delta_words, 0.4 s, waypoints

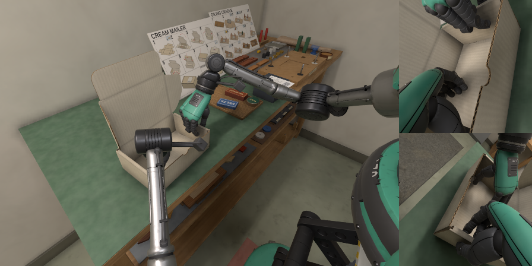R -7 422 497, 4 99 13, -65 13 -75, 0, tips 15 34 124, 17 55 124, 7 45 72, -10 40 64, -21 39 57. L -121 460 393, -15 99 0, 11 1 -99, 70, tips 13 -3 124, 20 -87 125, 4 -88 125, -12 -89 121, -28 -91 108. Base. Camera 477, -1 65 76, 100 1 0

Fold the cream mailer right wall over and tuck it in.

R left 2 down 13 away 1 tipnear 1 close 1t502515495i502489496m500500495r500500495l501500497 L left 2 down 21 near 3 tipnear 1 close 3t502496500i501500501m500500500r500500500l500499500 B500500500
